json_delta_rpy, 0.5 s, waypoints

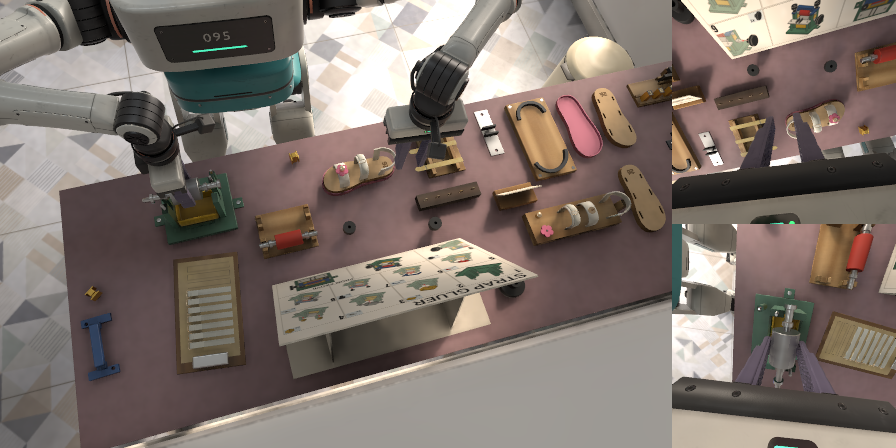R 361 -111 121, 0 0 -100, 100 10 0, 43. L 380 330 162, 0 0 -100, 0 -100 0, 32. Base. Camera 776 85 999, -32 9 -94, 16 99 4

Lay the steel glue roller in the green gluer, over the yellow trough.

{"right": {"position": {"x": -1.3, "y": 0.8, "z": -29.4}, "grip": 0.28}, "left": {"position": {"x": -0.1, "y": 0.1, "z": 0.0}}}
